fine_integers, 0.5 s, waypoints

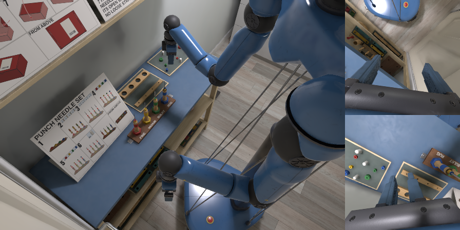R 358 -500 191, 0 0 -100, -5 100 0, 26. L 355 163 176, 0 0 -100, 0 100 0, 94. Base. Camera 364 474 1143, -2 -55 -84, -100 -1 3
35835,-50002,19061,-797,31398,-55,2573,35465,16331,17595,-3,-31392,44,9400,0,0,0

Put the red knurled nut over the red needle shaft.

35688,-50222,19004,-799,31381,15,2573,35325,16117,17695,-3,-31415,-3,9400,-5209,-7887,35
